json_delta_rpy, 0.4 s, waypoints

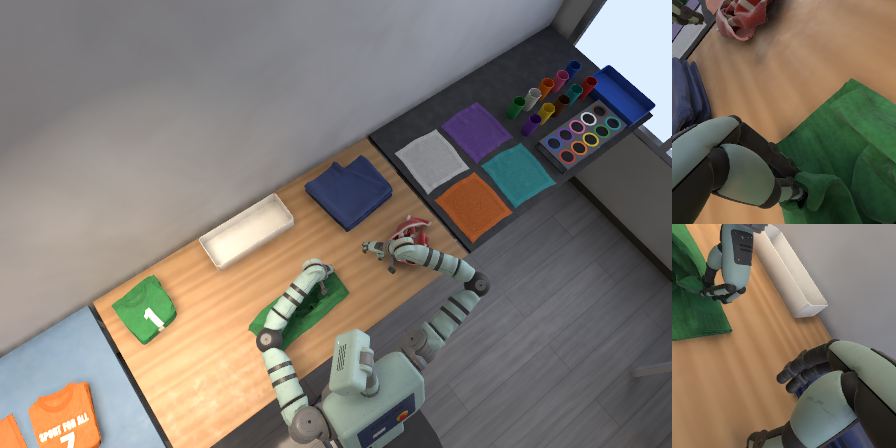R 528 -316 911, 0 0 -100, 90 44 0, 50, tips 13 8 104, 18 71 105, 4 71 105. L 571 -115 823, -1 25 -97, -17 95 25, 0, tips 11 -32 105, 18 -41 105, 3 -41 105. Base. Camera 141 229 2662, 30 -26 -92, -55 -83 5

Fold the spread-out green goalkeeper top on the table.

{"right": {"position": {"x": 0.1, "y": -0.1, "z": -0.1}, "thumb": {"thumb_x": 0.3, "thumb_y": -0.8, "thumb_z": 0.2}, "index": {"index_x": 0.1, "index_y": 0.5, "index_z": 0.2}, "middle": {"middle_x": 0.0, "middle_y": 0.4, "middle_z": 0.1}}, "left": {"position": {"x": 0.3, "y": -1.2, "z": 1.2}, "rotation": {"roll": -2.2, "pitch": -0.2, "yaw": 0.0}, "grip": 0.02, "thumb": {"thumb_x": 2.0, "thumb_y": 6.9, "thumb_z": -1.0}, "index": {"index_x": 0.0, "index_y": -17.0, "index_z": 2.0}, "middle": {"middle_x": -0.2, "middle_y": -17.9, "middle_z": 0.9}}, "base": {"forward": 0.1, "left": -0.1, "turn_left": 0.0}}
